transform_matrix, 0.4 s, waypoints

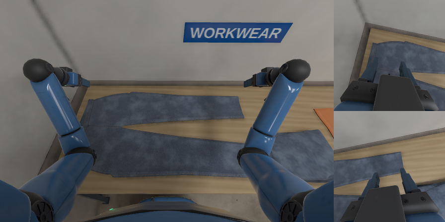R 607 -396 1128, 58 0 -82, 0 -100 0, 61. L 606 404 1126, 58 -1 -82, 0 -100 0, 61. Base. Head 0 55. Camera 96 5 1631, 58 0 -82, 0 -100 0
right matrix: 0.816 0.005 0.578 0.607 0.003 -1.000 0.004 -0.396 0.578 -0.001 -0.816 1.128; gripper: 0.061
left matrix: 0.818 -0.003 0.575 0.606 0.001 -1.000 -0.006 0.404 0.575 0.005 -0.818 1.126; gripper: 0.061
base: 0.000 0.000 0.000
head: 0.000 0.958

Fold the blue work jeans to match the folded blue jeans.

right matrix: 0.818 0.004 0.575 0.611 0.001 -1.000 0.006 -0.400 0.575 -0.004 -0.818 1.124
left matrix: 0.820 -0.004 0.572 0.610 -0.002 -1.000 -0.003 0.400 0.572 0.002 -0.820 1.125
base: 0.001 -0.001 -0.001
head: 0.002 0.959
